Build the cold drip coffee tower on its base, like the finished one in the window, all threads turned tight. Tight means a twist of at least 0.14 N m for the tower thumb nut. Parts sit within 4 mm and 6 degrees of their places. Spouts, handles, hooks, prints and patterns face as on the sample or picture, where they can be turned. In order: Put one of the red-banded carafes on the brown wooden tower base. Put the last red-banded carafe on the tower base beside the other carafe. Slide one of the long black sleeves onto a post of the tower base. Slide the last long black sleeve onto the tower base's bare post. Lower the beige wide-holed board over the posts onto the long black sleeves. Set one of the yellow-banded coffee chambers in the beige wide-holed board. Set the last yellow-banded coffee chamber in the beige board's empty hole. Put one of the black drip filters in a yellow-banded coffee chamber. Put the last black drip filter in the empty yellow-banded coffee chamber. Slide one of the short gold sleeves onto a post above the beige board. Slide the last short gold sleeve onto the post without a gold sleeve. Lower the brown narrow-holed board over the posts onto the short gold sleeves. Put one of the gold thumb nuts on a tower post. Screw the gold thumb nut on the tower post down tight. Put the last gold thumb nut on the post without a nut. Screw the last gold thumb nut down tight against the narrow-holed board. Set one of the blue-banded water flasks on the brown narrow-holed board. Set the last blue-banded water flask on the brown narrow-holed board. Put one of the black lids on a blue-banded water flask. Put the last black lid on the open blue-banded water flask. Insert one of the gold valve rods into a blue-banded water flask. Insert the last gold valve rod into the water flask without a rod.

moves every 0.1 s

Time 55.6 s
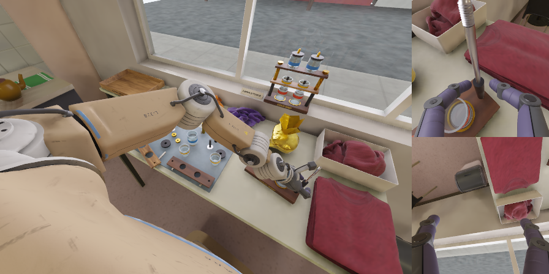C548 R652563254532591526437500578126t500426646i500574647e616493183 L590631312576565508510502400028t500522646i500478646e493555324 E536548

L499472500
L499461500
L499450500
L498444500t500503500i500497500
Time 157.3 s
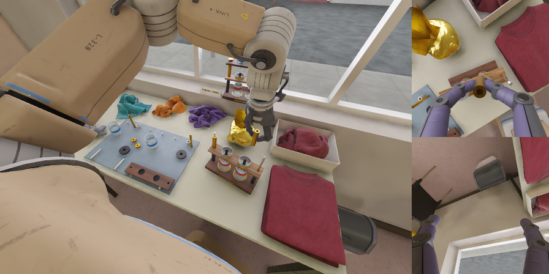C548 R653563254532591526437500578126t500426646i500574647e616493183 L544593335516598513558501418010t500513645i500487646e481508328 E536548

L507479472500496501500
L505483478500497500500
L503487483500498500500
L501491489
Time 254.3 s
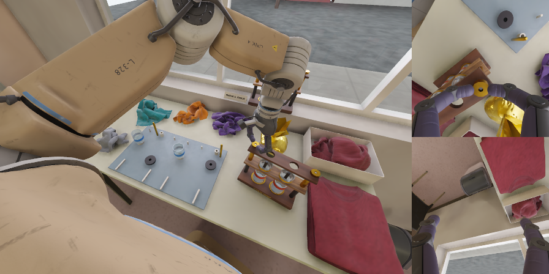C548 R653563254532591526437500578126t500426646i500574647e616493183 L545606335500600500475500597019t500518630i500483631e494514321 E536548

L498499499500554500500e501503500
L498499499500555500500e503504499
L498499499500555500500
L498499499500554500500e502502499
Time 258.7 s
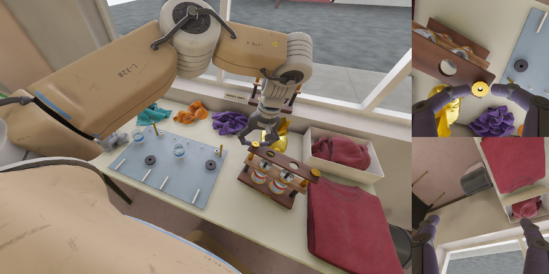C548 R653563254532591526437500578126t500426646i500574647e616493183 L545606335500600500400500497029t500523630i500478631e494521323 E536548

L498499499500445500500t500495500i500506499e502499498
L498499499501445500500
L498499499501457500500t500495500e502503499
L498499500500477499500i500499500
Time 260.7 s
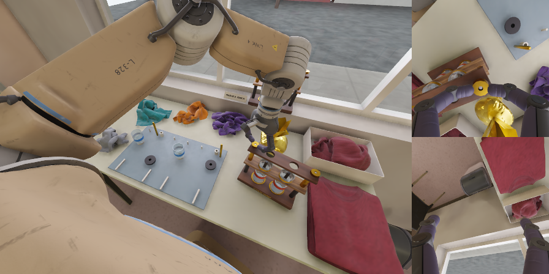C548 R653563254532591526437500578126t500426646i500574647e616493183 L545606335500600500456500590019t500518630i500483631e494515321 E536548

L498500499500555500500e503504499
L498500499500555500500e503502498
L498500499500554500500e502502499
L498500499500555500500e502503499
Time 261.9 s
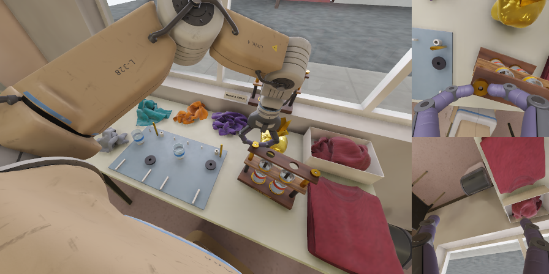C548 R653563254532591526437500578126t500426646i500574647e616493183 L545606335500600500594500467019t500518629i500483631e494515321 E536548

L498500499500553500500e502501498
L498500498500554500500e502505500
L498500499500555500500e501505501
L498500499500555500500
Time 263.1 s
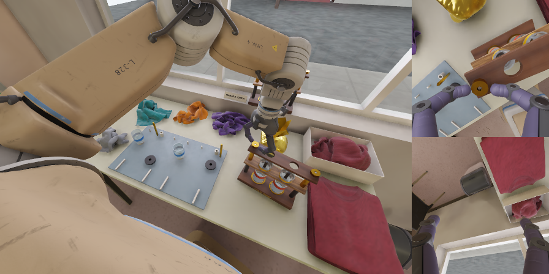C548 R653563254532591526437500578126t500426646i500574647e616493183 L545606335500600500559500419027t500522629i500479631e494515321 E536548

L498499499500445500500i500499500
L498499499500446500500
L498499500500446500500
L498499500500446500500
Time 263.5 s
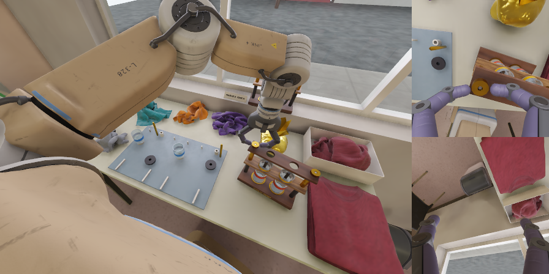C548 R653563254532591526437500578126t500426646i500574647e616493183 L545606335500600500599500484028t500522629i500478631e494519323 E536548

L498499499500445500500e504505498
L498499499500445500500t500500501e503499497
L498498499501446500500
L498499499500445500500e503503498
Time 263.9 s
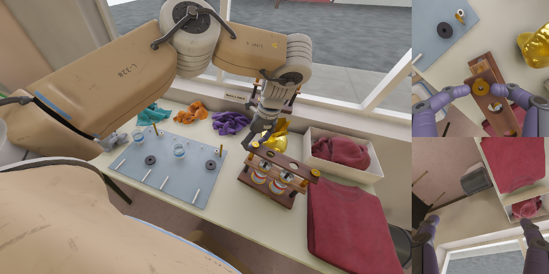C548 R653563254532591526437500578126t500426646i500574647e616493183 L545606335500600500581500559028t500522630i500478631e494520323 E536548

L498499500500445500500e502500498
L498498500500446500500
L498499499500446500500e502503499
L498500499500445500500e502500498
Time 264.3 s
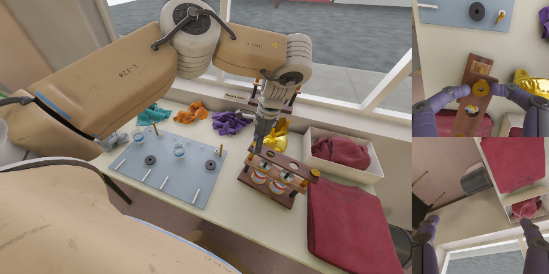C548 R653563254532591526437500578126t500426646i500574647e616493183 L545606335500600500516500599028t500522630i500478631e494521323 E536548

L498499499500445500500
L498499499500444500500e502503499
L498499500500444500500e502500498
L498498500501445500500e501497498
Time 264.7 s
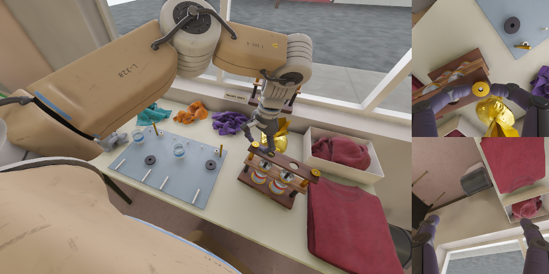C548 R653563254532591526437500578126t500426646i500574647e616493183 L545606335500600500441500581028t500522630i500478631e494520323 E536548

L498499499500446500500
L498499499500446499500e502503499
L498499499500445499500e501500499
L498498500500445500500e501497498
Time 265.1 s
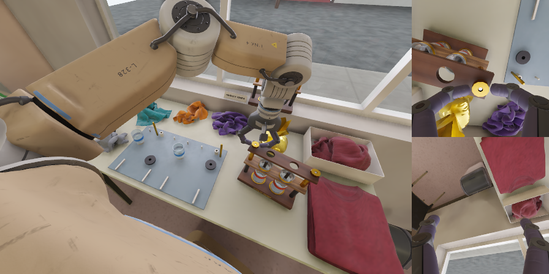C548 R653563254532591526437500578126t500426646i500574647e616493183 L545606335500600500401500516028t500522630i500478631e494520323 E536548

L498499499500445500500
L498499499500445500500t500495500i500506500e503503498
L498499499500446499500e501500499
L498498500500457499500
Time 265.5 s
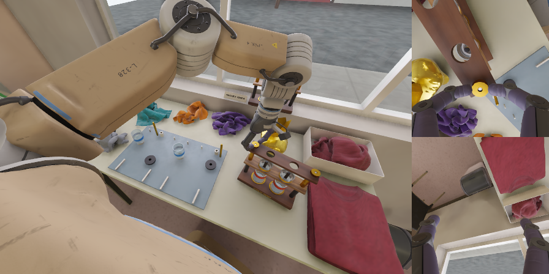C548 R653563254532591526437500578126t500426646i500574647e616493183 L545606335500600500418500443022t500519631i500481632e494520323 E536548

L498499500500476500500t500500499i500504498
L498499500500491500500t500496496i500510494
L498499499t500492494i500516490
Lt500490494i500517490
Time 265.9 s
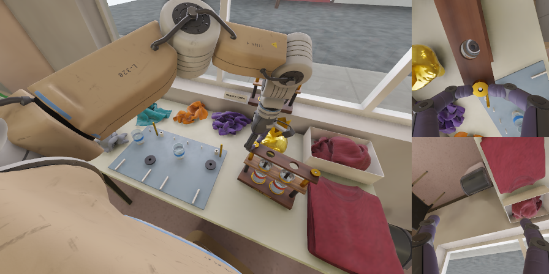C548 R652563254532591526437500578126t500426646i500574647e616493183 L545606335500600500426500432020t500519629i500482630e494521323 E536548

Lt500490495i500517491
hold
L497499499500512500500
L497499499500533500500
L498499499500548500500
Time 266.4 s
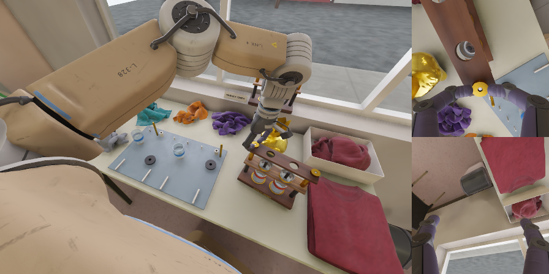C548 R652563254532591526437500578126t500426646i500574647e616493183 L545606335500600500414500449020t500518629i500482630e494520323 E536548

L498499499500554500500e502489494
L498499499500555500500
L498499499500556500500
L498499499500555500500
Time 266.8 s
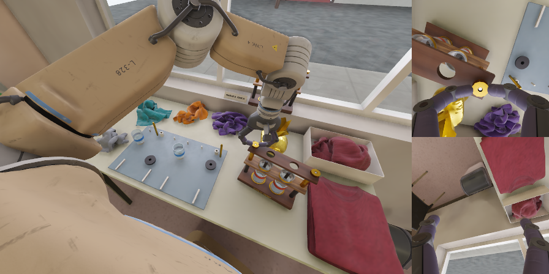C548 R653563254532591526437500578126t500426646i500574647e616493183 L545606335500600500403500524020t500518629i500482631e494515321 E536548

L498499499500555500500e502500498
L498499499500554500500e502504500
L498499499500555500500
L498499499500555500500e502503499
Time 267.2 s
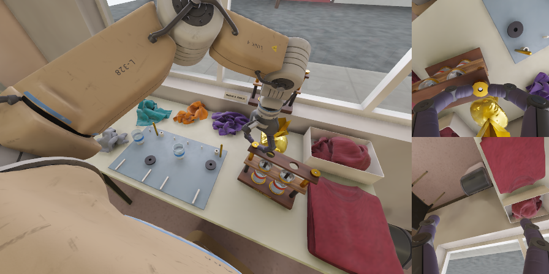C548 R653563254532591526437500578126t500426646i500574647e616493183 L545606335500600500448500585020t500518629i500482631e494514321 E536548

L498499499500555500500
L498499499500554500500e502504500
L498499499500554500500
L498499499500554500500e502502499
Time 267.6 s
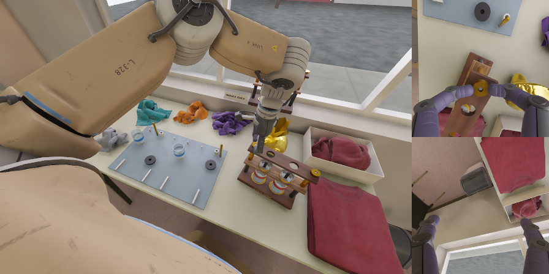C548 R653563254532591526437500578126t500426646i500574647e616493183 L545606335500600500524500597020t500519629i500482631e494514321 E536548

L498499499500554500500e503504499
L499499499500554500500e502505500
L499499499500555500500e503504499
L498499499500554500500e503503499
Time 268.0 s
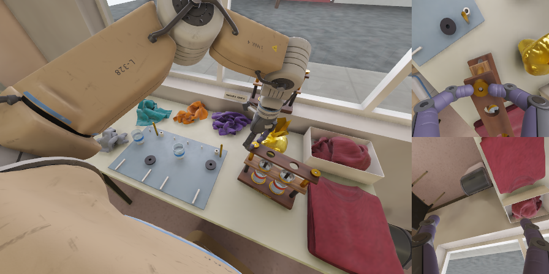C548 R653563254532591526437500578126t500426646i500574647e616493183 L545606335500600500585500552020t500519629i500483631e494515321 E536548

L498500498500555500500
L498500498500555500500e502503499
L498499498500554500500
L498499498499554500500e503504499
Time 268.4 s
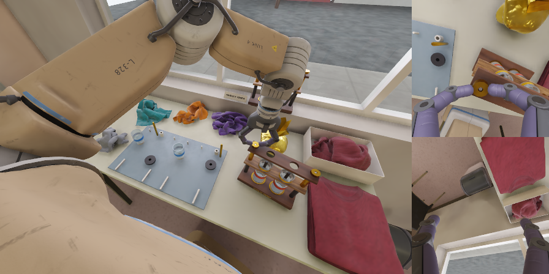C548 R653563254532591526437500578126t500426646i500574647e616493183 L545606335500600501597500476020t500519629i500483631e494514321 E536548

L498500498500554500500e503505500
L498500498500555500500e503506500
L498500498500554500500
L498500498500554501500
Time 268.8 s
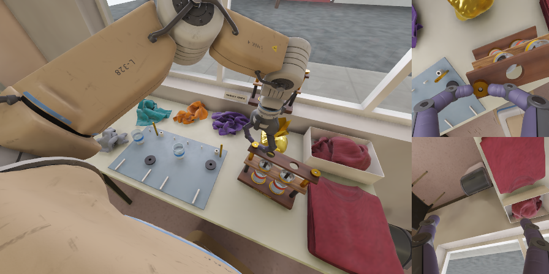C548 R652563254532591526437500578126t500426646i500574647e616493183 L545606335500600500552500414020t500519629i500482631e494514321 E536548

L497499498500554500500
L497499498500544500500t500495498i500509496
L497500499500522500500t500501500i500501500
L497500499500496500500t500503500i500498500
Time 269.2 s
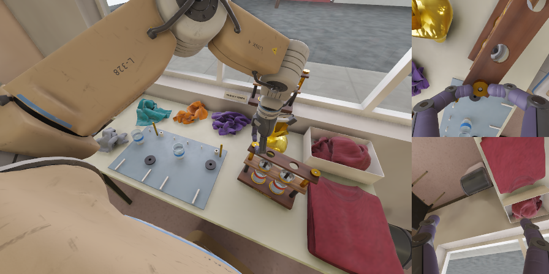C548 R652563254532591526437500578126t500426646i500574647e616493183 L545606335500600501495501400020t500518629i500482631e494511318 E536548

L497499499500469500500t500504500i500496500
L498499499500451500500
L499499499500445500500
L499499500500444499500
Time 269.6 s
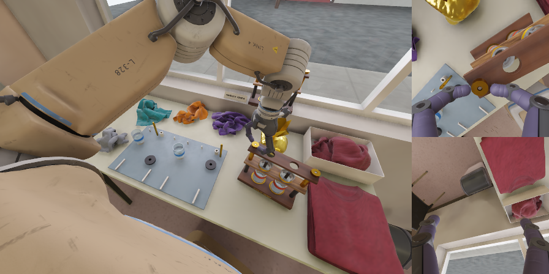C548 R653563254532591526437500578126t500426646i500574647e616493183 L545606335499600500551500414028t500522629i500478631e494514320 E536548

L498499500500445499500
L497499500500445500500t500500501
L498499500500446500500
L498499499500447500500
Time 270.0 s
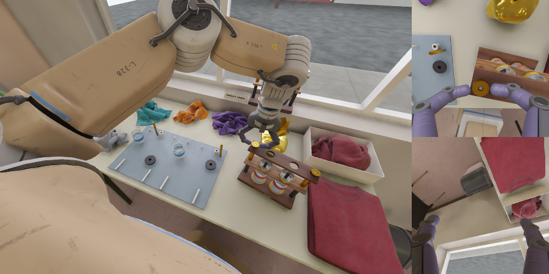C548 R653563254532591526437500578126t500426646i500574647e616493183 L545606335500600500597500476028t500523630i500478631e494518323 E536548

L498499499500446500500
L498499499500445500500e504505498
L498499499500446500500e503499497
L498498499500446500500e503499497
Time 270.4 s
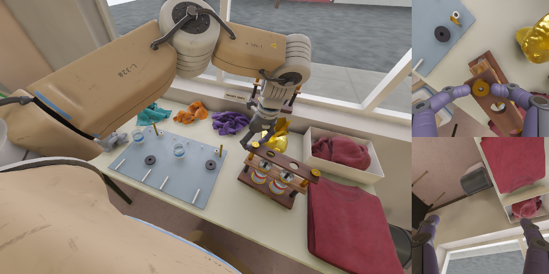C548 R653563254532591526437500578126t500426646i500574647e616493183 L545606335500600500587500550028t500522630i500478631e494520323 E536548

L498499499500445500500e503502498
L498499499500446500500e504502497
L498499499500445500500e503500497
L498499499500446500500
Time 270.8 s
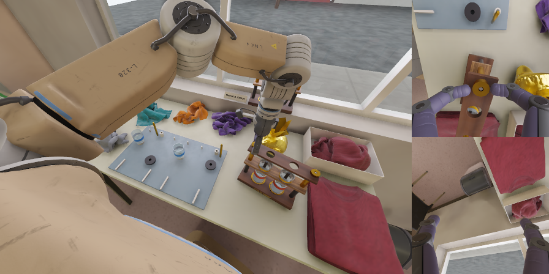C548 R653563254532591526437500578126t500426646i500574647e616493183 L545606335500600500524500597028t500522630i500478631e494520323 E536548

L498499499500446500500e502503499
L498499500500445500500e503502498
L498498500501446500500e502500498
L498499499500446500500e502503499
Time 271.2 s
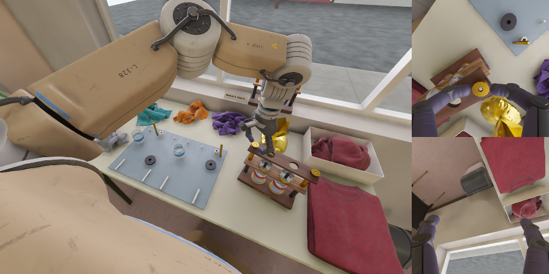C548 R653563254532591526437500578126t500426646i500574647e616493183 L545606335500600500450500586028t500522630i500478631e494521323 E536548

L498499500500445499500e501500499
L498499500500445499500
L498499499500445500500e503502498
L498499499500446500500e504502497
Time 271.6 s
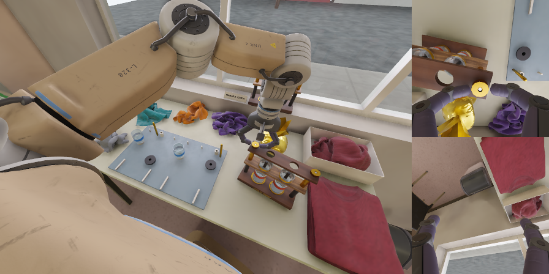C548 R653563254532591526437500578126t500426646i500574647e616493183 L545606335500600500403500526028t500522630i500478631e494521324 E536548

L499498499500445500500e503499497
L498499499500445500500t500495500i500505500e502500498
L498498500500445500500
L498499500500458499500i500505500e502503499
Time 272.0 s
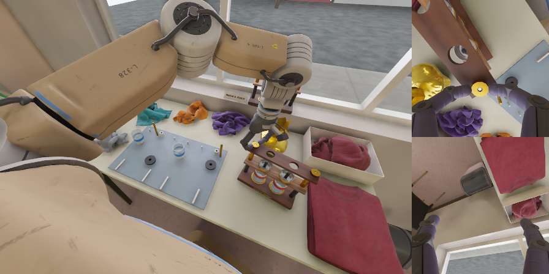C548 R653563254532591526437500578126t500426646i500574647e616493183 L545606335499600500414500450022t500519630i500481631e494521323 E536548

L497499500500476499500t500497500i500500499
Lt500499498i500506497
L498499499t500495496i500513493
Lt500492494i500518490
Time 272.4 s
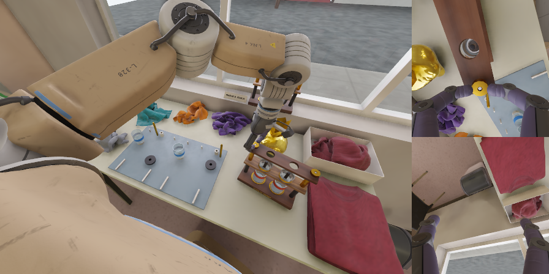C548 R653563254532591526437500578126t500426646i500574647e616493183 L545606335500600500426500433019t500518629i500483630e494521324 E536548

Lt500493496i500515492
L498499498500500500500t500491496i500516492
L498499499500511500500t500490495i500517491
L498499499500531500500e503493495
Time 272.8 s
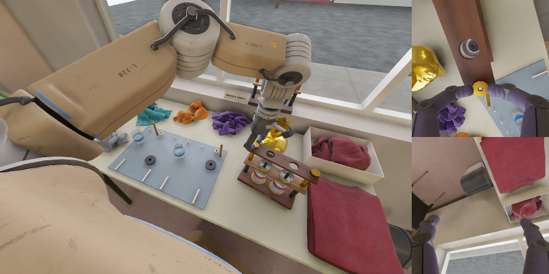C548 R653563254532591526437500578126t500426646i500574647e616493183 L545606335500600500423500436018t500518629i500483630e494521323 E536548

L498499499500546500500
L498499498500551500500
L498500498500551500500
L498500499500551500500
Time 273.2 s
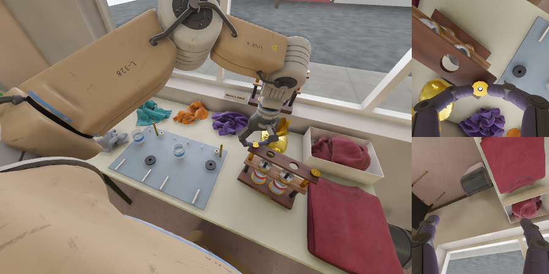C548 R653563254532591526437500578126t500426646i500574647e616493183 L545606335500600500400500501018t500517629i500483630e494516322 E536548

L498499499500551500500e503498496
L498499499500551500500
L498500498500552500500e502503499
L498500499500551500500
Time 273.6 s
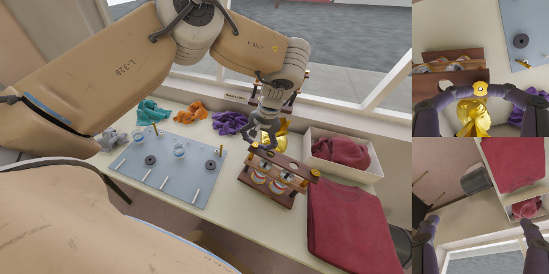C548 R653563254532591526437500578126t500426646i500574647e616493183 L545606335500600500426500567018t500518629i500483630e494515321 E536548

L497500499500552500500e502504500
L497500499500552500500
L497500499500552500500e501503500
L497500499500551500500e502504500
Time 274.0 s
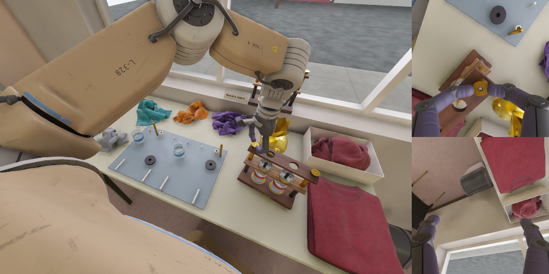C548 R652563254532591526437500578126t500426646i500574647e616493183 L545606335500600500492500600018t500518629i500483630e494514321 E536548

L497500499500550500500e502504500
L498500499500551500500e502503499
L498500499500547500500e502503499
L498500499500540500500
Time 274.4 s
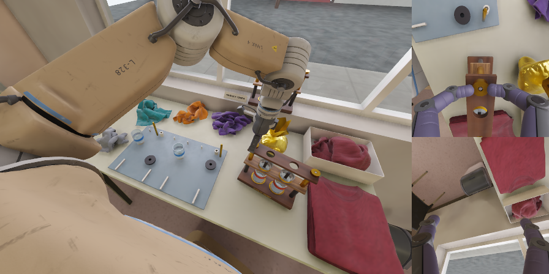C548 R652563254532591526437500578126t500426646i500574647e616493183 L545606335500600500559500581018t500518629i500483630e494515321 E536548

L498500499500534500500e502502499
L498500499500532500500
L498500499500527500500
L498499499500490500500
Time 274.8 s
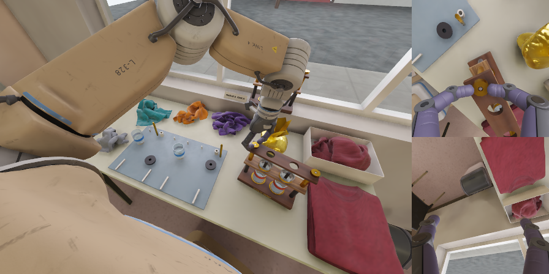C548 R653563254532591526437500578126t500426646i500574647e616493183 L545606335500600500588500547018t500518629i500483630e494514321 E536548

hold
hold
hold
hold
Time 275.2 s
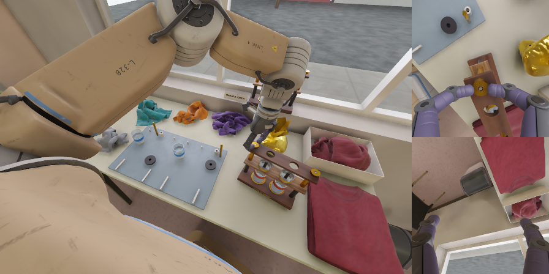C548 R653563254532591526437500578126t500426646i500574647e616493183 L545606335500600500578500562018t500518630i500483630e494515321 E536548

L498500500500501500500
L498500500500502500500t500485491i500523485
L498501499500506500500t500484490i500526483
L498501499500511500500t500483490
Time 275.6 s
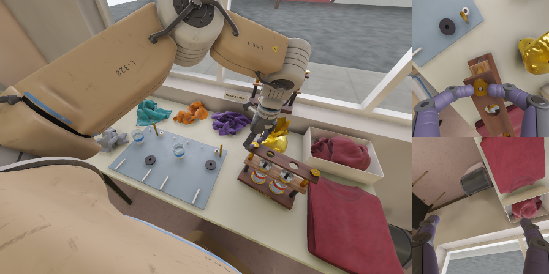C548 R653563254532591526437500578126t500426646i500574647e616493183 L545606335500600500582500557018t500518629i500483630e494515321 E536548

L498501499500514500500i500527483
L498501499500514500500
L498501499500514500500e502504500
L498501499500514500500
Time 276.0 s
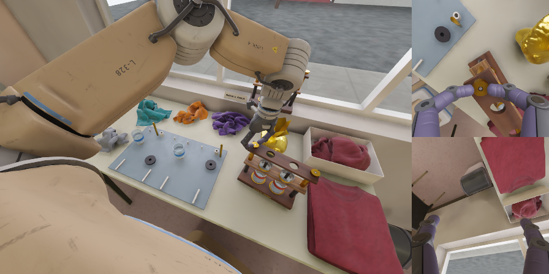C548 R653563254532591526437500578126t500426646i500574647e616493183 L545606335500600501592500540018t500518630i500483630e494514321 E536548

L498501499500514500500e502507501
L498501499500514500500
L498501499500511500500
L498501499500508500500
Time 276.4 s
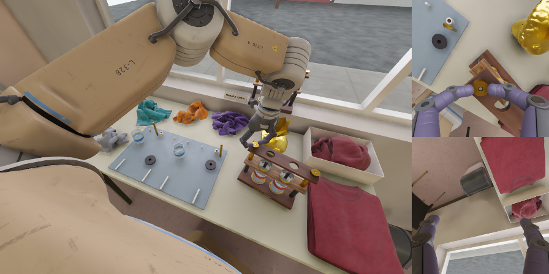C548 R653563254532591526437500578126t500426646i500574647e616493183 L545606335500600501597500526018t500518630i500483630e494515321 E536548

L498499499500500500500
hold
hold
hold
hold
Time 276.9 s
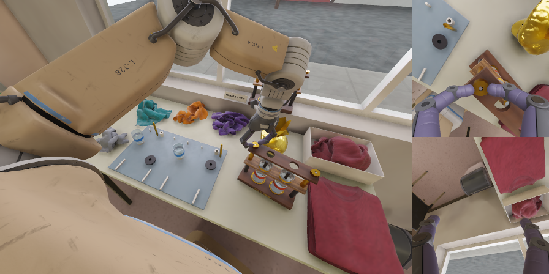C548 R653563254532591526437500578126t500426646i500574647e616493183 L545606335500600501596500526018t500518630i500484631e494515321 E536548

L498499500500502500500
L498499500500504500500
L498499499500504500500
L498499499500503500500
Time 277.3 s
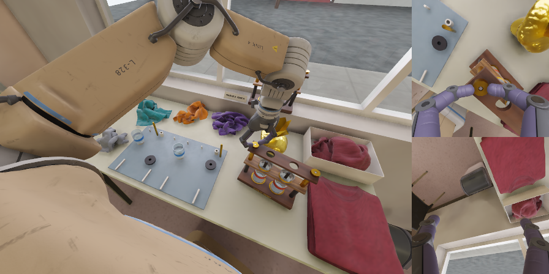C548 R653563254532591526437500578126t500426646i500574647e616493183 L545606335500600501597500523018t500518630i500484631e494515321 E536548

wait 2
Lt500486492i500521487
Lt500495498i500508497
Lt500501500i500499500
Lt500503500i500497500
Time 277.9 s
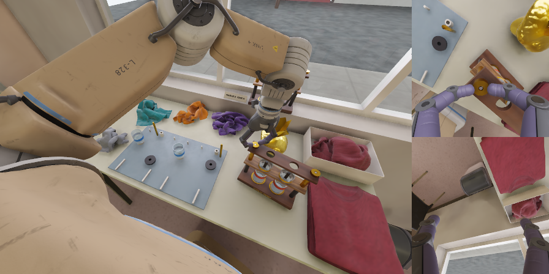C548 R653563254532591526437500578126t500426646i500574647e616493183 L545606335499600501598500522018t500518630i500484631e494515321 E536548

Lt500506500i500495500
L499500500500501499500t500507501i500493500
Lt500504500
Lt500501500i500497500
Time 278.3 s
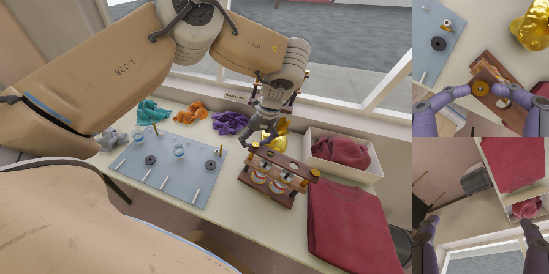C548 R653563254532591526437500578126t500426646i500574647e616493183 L545606335500600500598500521031t500525631i500477631e494515321 E536548

Lt500499499
Lt500499500
L498498500
L498496500
L498494499
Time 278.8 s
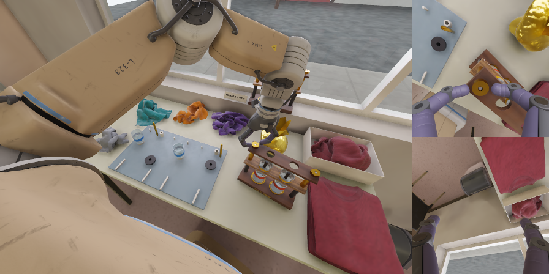C548 R653563254532591526437500578126t500426646i500574647e616493183 L545605335500600500598500521031t500524630i500476631e494514321 E536548

L498492499
L498492499
hold
hold
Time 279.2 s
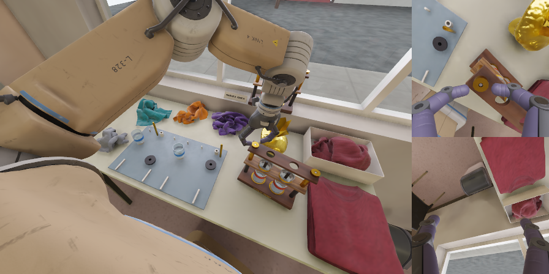C548 R653563254532591526437500578126t500426646i500574647e616493183 L545603335500600500598500521031t500524630i500476631e493513321 E536548

hold
Lt500502502i500499502
Lt500511510i500488510
Lt500529516i500469516
Lt500540514i500461514
Lt500536506i500466506
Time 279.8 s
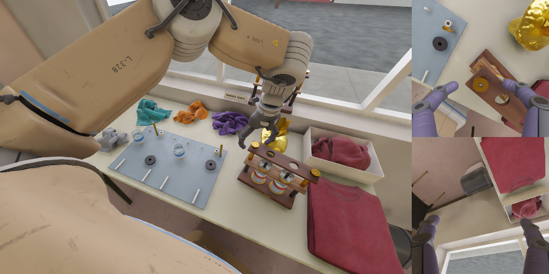C548 R653563254532591526437500578126t500426646i500574647e616493183 L545604335500600500598500521085t500551646i500449647e493513321 E536548

Lt500523500i500477500
Lt500511498i500488498
Li500494499
hold
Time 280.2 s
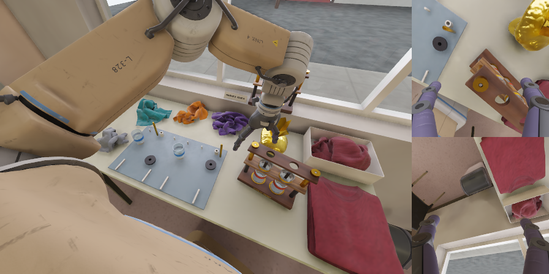C548 R653563254532591526437500578126t500426646i500574647e616493183 L545604335500600500598500521126t500574646i500427647e493513321 E536548

L497496501t500488500i500512500
L493491502501501500500t500486500i500512500
L486486505502502501500t500488500i500511500
L477482509503504501500t500493499i500510499
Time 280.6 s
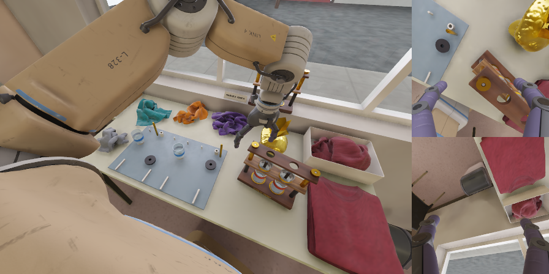C548 R653563254532591526437500578126t500426646i500574647e616493183 L543601336500600502598500519107t500561646i500438647e491510321 E536548

L467486514504506501500t500495500i500511500
L457497518505508501500t500495500i500511500
L450508519506509501500t500494500i500511500e462499524
L449515518506509501500t500493500i500511500e460509527
